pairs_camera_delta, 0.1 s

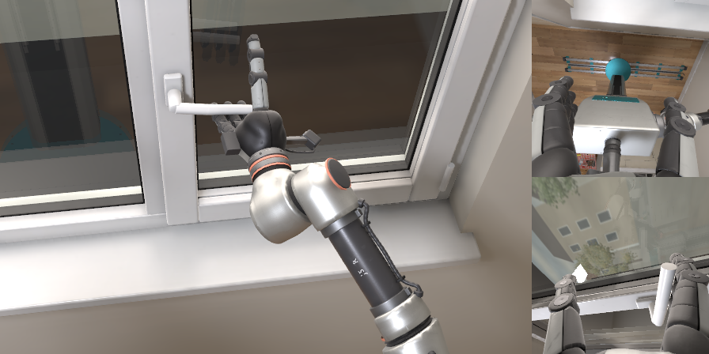R -38 -149 1246, -27 -84 47, -28 54 80, 126, tips 0 -76 145, 23 77 145, 0 77 145, -23 78 145. L -411 36 892, -4 59 81, 99 -9 12, 126, tips 0 76 145, 23 -74 147, 0 -74 147, -23 -74 147. Camera 2381, 4 -58 -81

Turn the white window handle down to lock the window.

R: position x=-9 y=+16 z=+14 rotation rx=-1.5 ry=-5.7 rz=+4.7 grip=-5 thumb thumb_x=+0 thumb_y=+0 thumb_z=+0 index index_x=+0 index_y=-19 index_z=+6 middle middle_x=+0 middle_y=-14 middle_z=+5 ring ring_x=+0 ring_y=-12 ring_z=+4 | L: position x=+1 y=+2 z=-1 rotation rx=+0.1 ry=+0.0 rz=+0.0
